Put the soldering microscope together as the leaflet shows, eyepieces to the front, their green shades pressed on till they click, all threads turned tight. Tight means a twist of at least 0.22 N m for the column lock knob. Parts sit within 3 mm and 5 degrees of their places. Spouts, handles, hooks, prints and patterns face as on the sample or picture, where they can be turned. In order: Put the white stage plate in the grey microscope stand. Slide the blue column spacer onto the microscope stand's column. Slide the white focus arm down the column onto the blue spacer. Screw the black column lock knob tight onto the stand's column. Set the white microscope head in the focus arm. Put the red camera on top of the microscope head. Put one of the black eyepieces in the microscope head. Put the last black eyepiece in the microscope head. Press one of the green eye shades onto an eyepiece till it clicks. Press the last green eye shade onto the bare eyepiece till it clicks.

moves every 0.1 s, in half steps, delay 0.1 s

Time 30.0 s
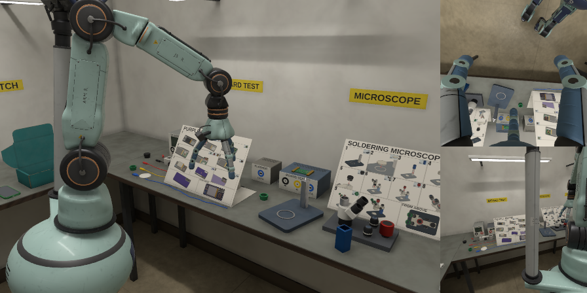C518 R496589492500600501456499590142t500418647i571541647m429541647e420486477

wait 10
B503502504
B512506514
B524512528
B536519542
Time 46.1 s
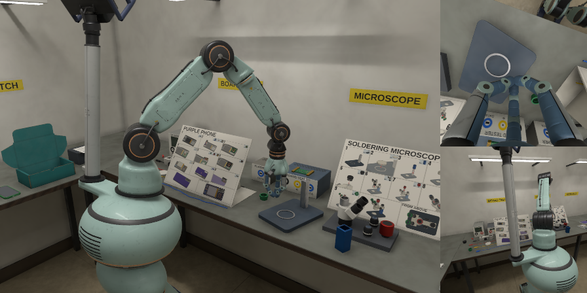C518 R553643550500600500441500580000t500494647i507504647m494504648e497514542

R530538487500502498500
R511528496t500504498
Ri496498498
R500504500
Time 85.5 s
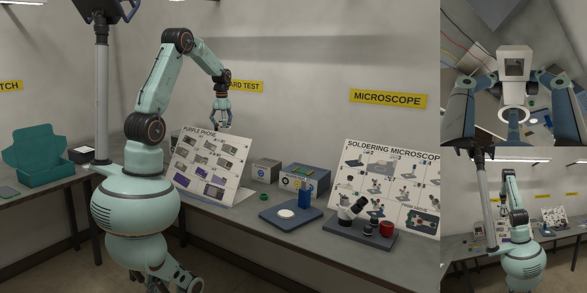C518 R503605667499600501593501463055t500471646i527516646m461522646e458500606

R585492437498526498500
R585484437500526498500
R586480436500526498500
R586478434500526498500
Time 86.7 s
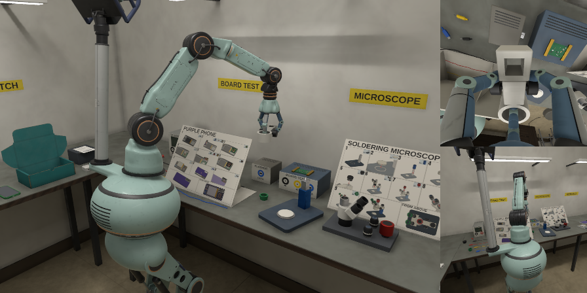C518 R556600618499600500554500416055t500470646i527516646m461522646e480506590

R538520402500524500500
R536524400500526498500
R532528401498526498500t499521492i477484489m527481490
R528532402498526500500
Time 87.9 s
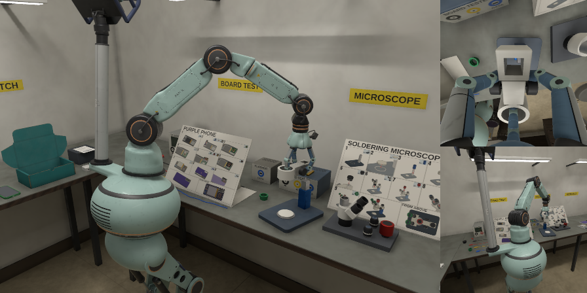C518 R574620560499600501510501401055t500470646i527516646m461522646e498517568

R502506489
hold
R500496500498500500500
hold
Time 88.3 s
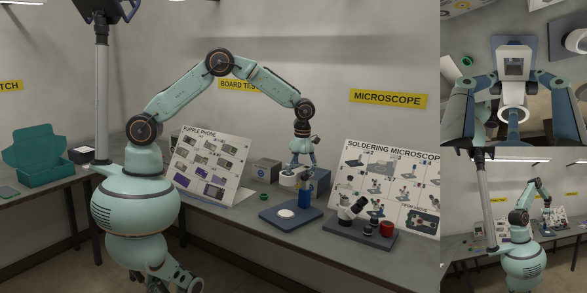C518 R575623557499600501510501400055t500470646i527516646m461522646e499519566

hold
R498506500
R496516501
R496522501
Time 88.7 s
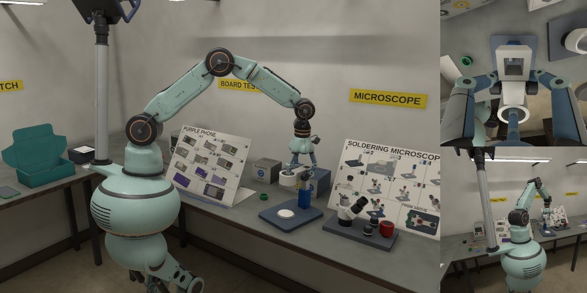C518 R575623557499600500510500400055t500470646i527516646m461522646e499519566

R498522500t499522491i478484489
R500526498
R500530498
R498532500
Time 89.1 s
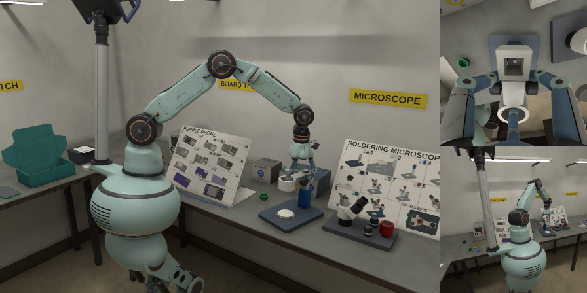C518 R574629556499600500510500400055t500470646i527516646m461522646e501521566

R498528502
R498522502
R498514502
R498506500
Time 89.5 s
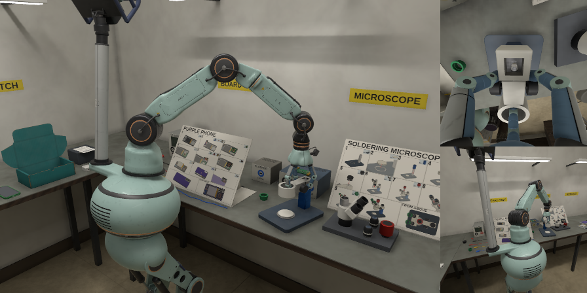C518 R574636556499600500510500400055t500470646i527516646m461522646e503524566

hold
hold
R498502502t500511497i489492496m515490497
Rt500499500i499500500m500500501
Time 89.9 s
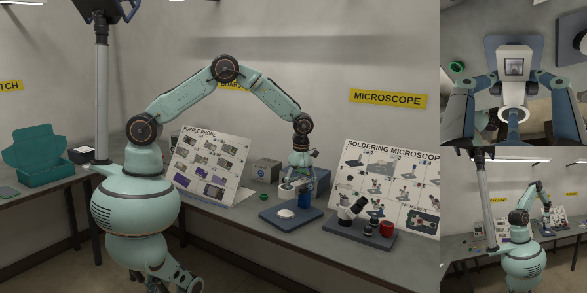C518 R574637556499600500510500400055t500470646i527516646m461522646e504525566

Rt500498500i502501500m498501500
R498502500t500496500i503501500m497501500
Rt500485500i511506500m492504499
Rt500478499i517509500m486508499
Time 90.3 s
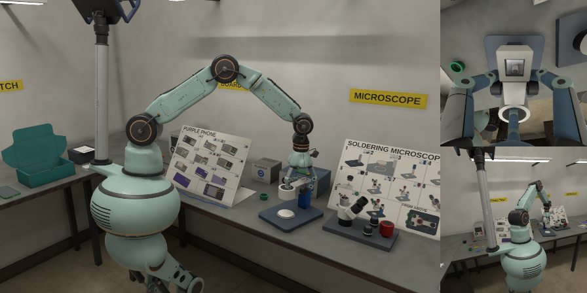C518 R574637557499600500510500400062t500466647i530518646m458524647e504525566

Rt500482500i516508500m491505500
Rt500493500i508504500m499501500
Ri501501500m506497500
Rt500502500m508496500
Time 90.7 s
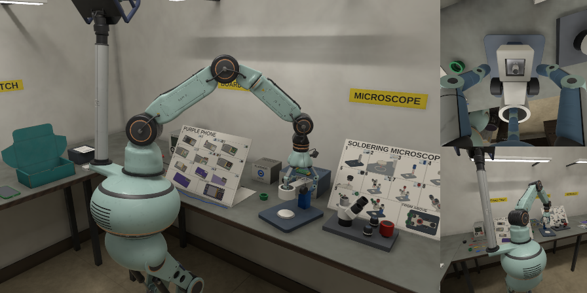C518 R574637557499600500510500400093t500448647i545526646m449529647e504525566

hold
hold
hold
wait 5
R500488500i501500500
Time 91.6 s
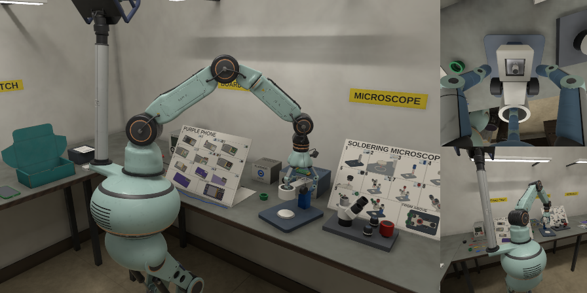C518 R574637557499600500510500400086t500449646i544526646m456526647e504525566

R500474500
R498454502
R498440509
R489436533500496500500
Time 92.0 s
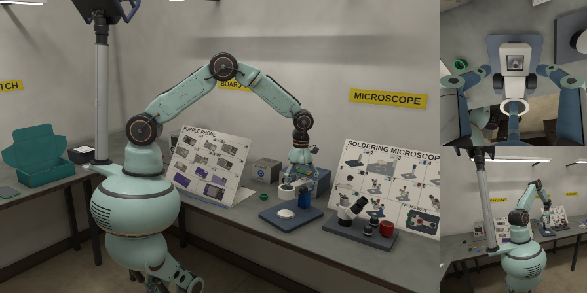C518 R574630557499600500510500400086t500449646i544526646m456526647e500521567

R480436560500490500500
R470444580500484500500
R466456589500480500500
R462466596500472500500
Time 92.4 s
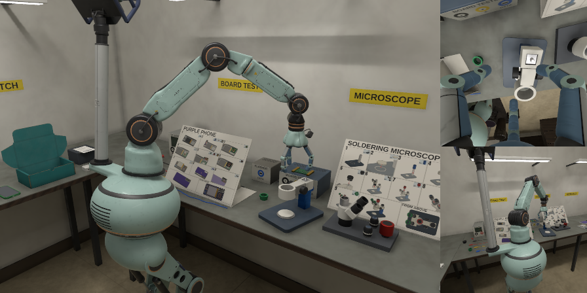C518 R570618568500600500517500401086t500449646i544526646m456526647e494514572

R460474599500464500500
R460482599502462502500
R458488599502460502500
R458494599500458500500
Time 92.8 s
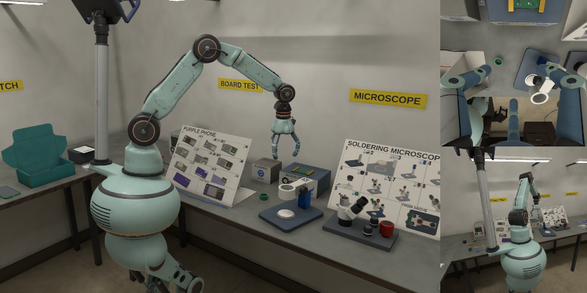C518 R561612589500600499540499408086t500449646i544526646m456526647e485507581

R458500599500458500500
R458506599502460502500
R456510598502460502500
R454512598500460500500
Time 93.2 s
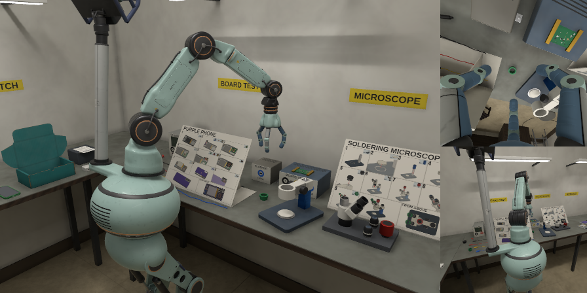C518 R551612610500600500566499425086t500449646i544526646m456526647e480505589

R451514596500460500500
R449518595500460502500
R449520593502460502500
R448520591502460500500
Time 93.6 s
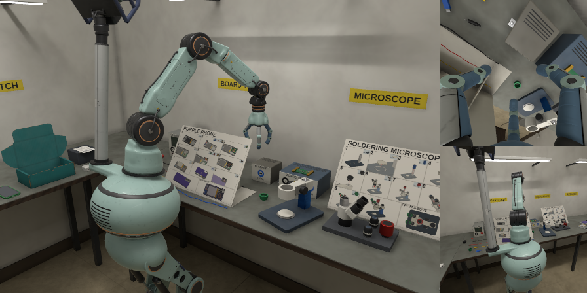C518 R540615631500600499586499448086t500449646i544526646m456526647e476506597

R444520590500458500500
R437522587500458502500
R434522584502460502500
R431520580502460502500
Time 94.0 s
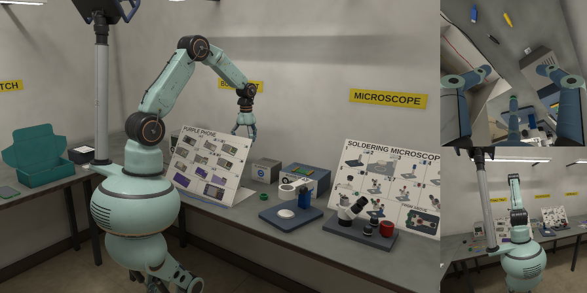C518 R528620651500600499597499477086t500449646i544526646m456526647e472508606

R426518575500460500500
R419516569500460500500
R413514562500460502500
R409510554502458502500
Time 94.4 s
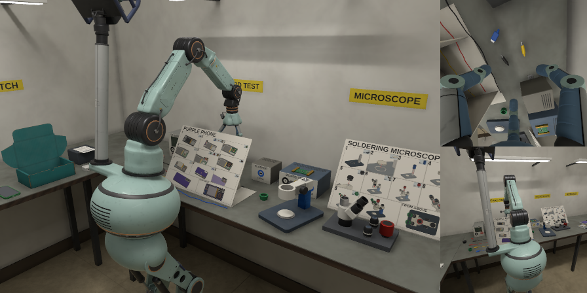C518 R511624667501600499600499507086t500449646i544526646m456526647e467509613

R404508549502458502500
R399504542500460502500
R398504538500460500500
R397502535500460500500
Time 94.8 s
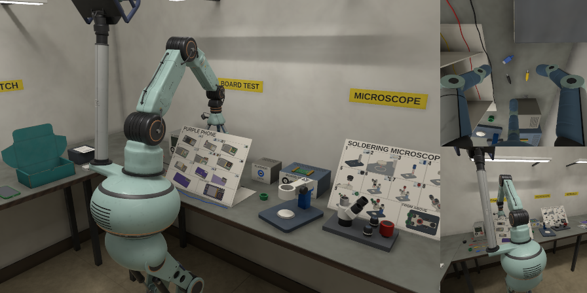C518 R490625678500600500593500538086t500449646i544526646m456526647e459508618

R399502534500460502500
R397502535500458502500
R397504535500460502500
R397504537500460502500
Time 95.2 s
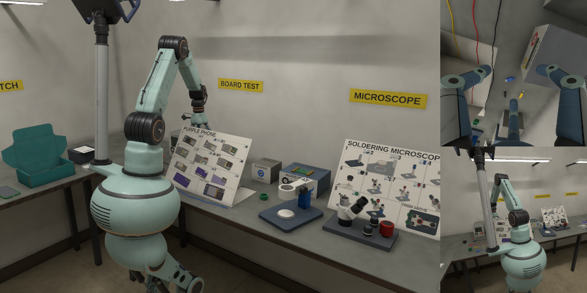C518 R468626685501600500577499564086t500449646i544526646m456526647e449507621

R400506540500460502500
R401508546500458500500
R404510547500460500500
R405512553500460502500
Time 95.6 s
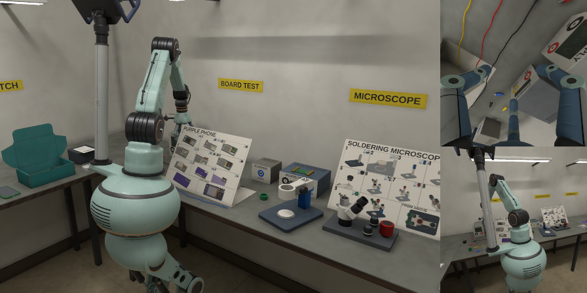C518 R446627693501600500554500584086t500449646i544526646m456526647e440509626

R409514554500460502500
R412516558500460502500
R411518560500460500500
R413520562500460500500
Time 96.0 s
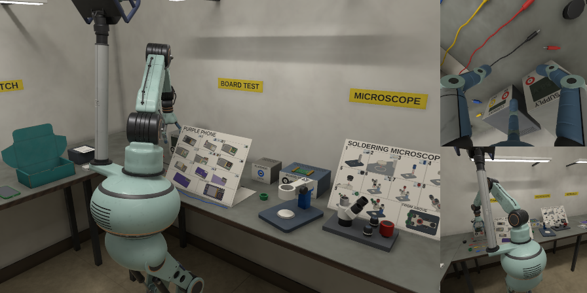C518 R423631706500600500522500598086t500449646i544526646m456526647e429519637

R414524564500458502500
R417528563500460502500
R417532563502460500500
R422540564502464500500
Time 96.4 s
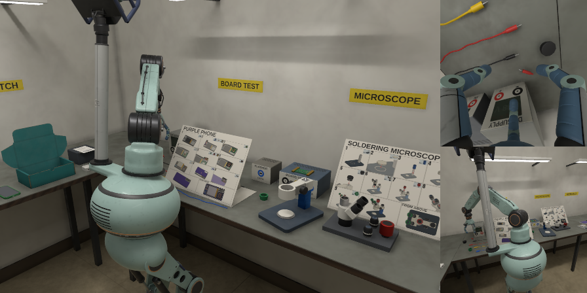C518 R404636720501600499492501600086t500449646i545526646m456526647e418534647

R429546560500472502500
R443552549500482502500
R461550535502490502500
R480540519
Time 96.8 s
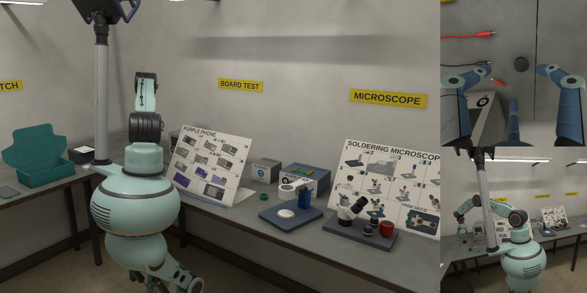C518 R390646731500600499473501596086t500449646i545526646m456526647e410554654

R493526508
R498514502502500500500
hold
hold
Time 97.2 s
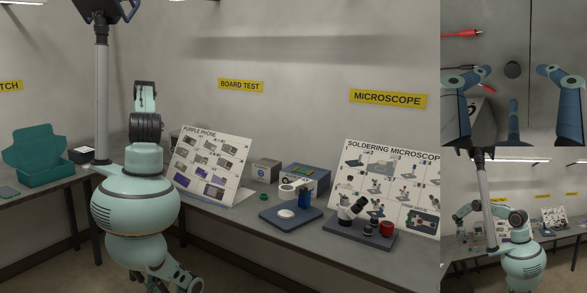C518 R388651733500600500472500596086t500449646i545526646m456526647e409557655

hold
hold
Rt500512500i490494500m510494500
hold
Rt500512500i490494500m510494500
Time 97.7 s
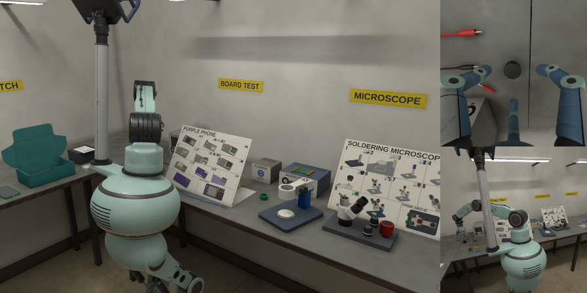C518 R388651733500600500472500596076t500455647i541523647m460523647e409557654

Rt500501500i499499500m501499500
Rt500507498i491495498m509495498
Rt500504500i496498500m504498500
Rm504498500
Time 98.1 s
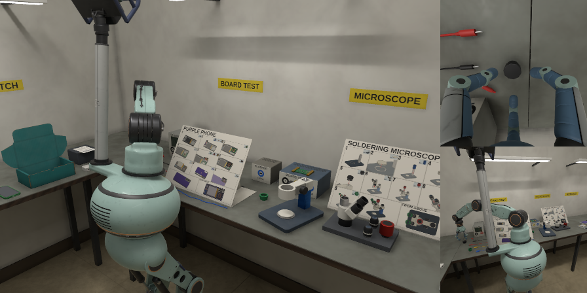C518 R388651733500600500472500596062t500461646i534520646m466519646e409557654

Rt500504500i494497499m506497499
Rt500513496i483490494m517490494
Rt500499500i500500501m499500500
Rt500496501
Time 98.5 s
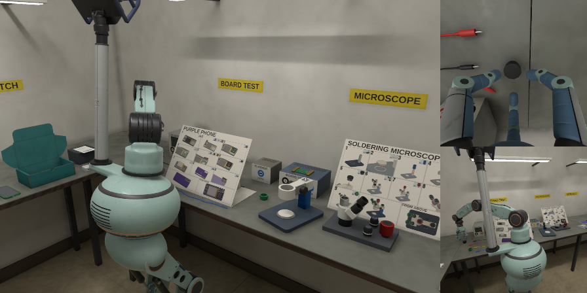C518 R388651733500600500472500596043t500470645i525515645m475514645e409557654

Ri509505503
hold
hold
hold
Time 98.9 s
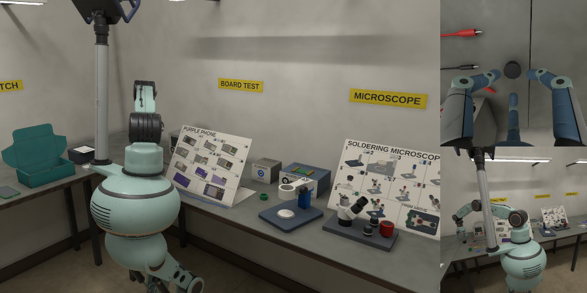C518 R388651733500600500472500596052t500466646i530517647m470517646e409557654

R498510498
R497522495
R496536493
R497544495500500502500
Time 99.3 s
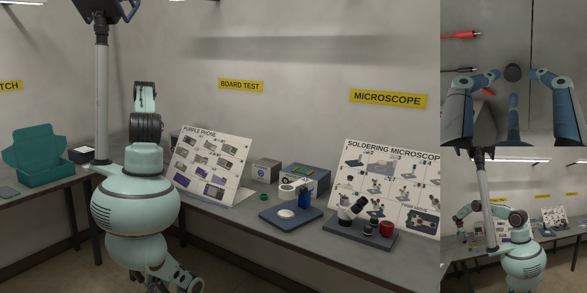C518 R388654732500600500472500596053t500466646i530517646m470517646e409558655

R497538497
R500526498
R500512500
hold
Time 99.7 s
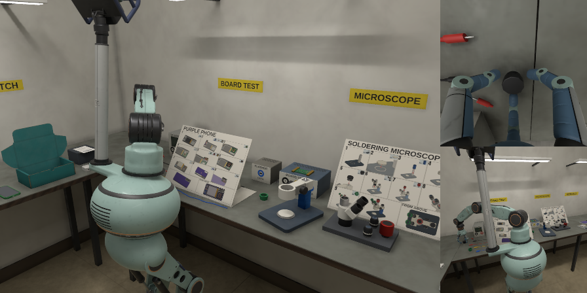C518 R387662731500600500472500596053t500466646i530517646m470517646e409562655

hold
Rt500504500i496498500m503498500
hold
Rt500504500i496498500m504498500
Rt500504500i496498500m503498500
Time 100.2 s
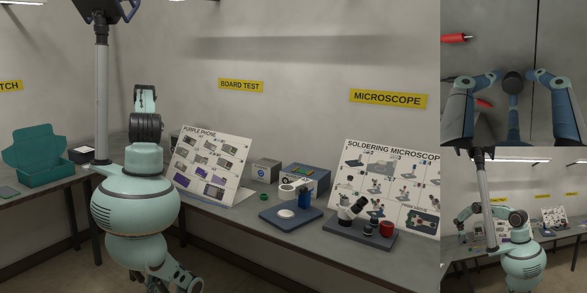C518 R387662731500600500472500596047t500469646i527516646m472516646e409562655

Rt500504500i496498500m503498500
Rt500504500i496498500m503498500
Rt500504500i496497500m503498500
Rt500502500i496497500m504498500
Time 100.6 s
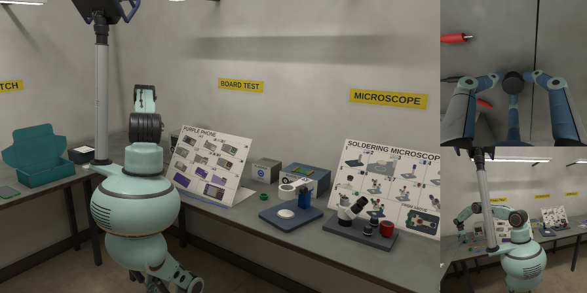C518 R387662731500600500472500596038t500473646i523513646m475514646e409562655

Rt500499500i496497500m499501500
Rt500505498i494497497m505497498
Rt500514495i485492492m516491493
Rt500517493i482490490m520489490
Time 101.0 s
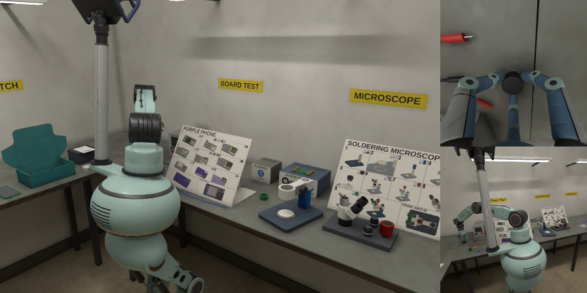C518 R387662731500600500472500596036t500474646i520512646m476513646e409562655

Rt500515494m519489491
hold
hold
R502486500t500515493i482489490m520488490
R505470497
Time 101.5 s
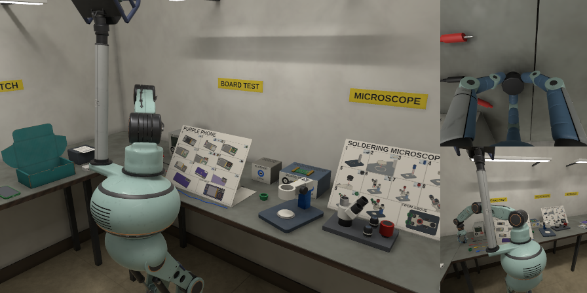C518 R387662731500600500472500596033t500476646i520512646m477513646e409562655

R519450486500496500500t500516493i481489490m521487490
R537438474498492500500m521487489
R556432463498486500500t500517492i479488488m523486488
R570436454500480500500t500519492i478487487m524485487
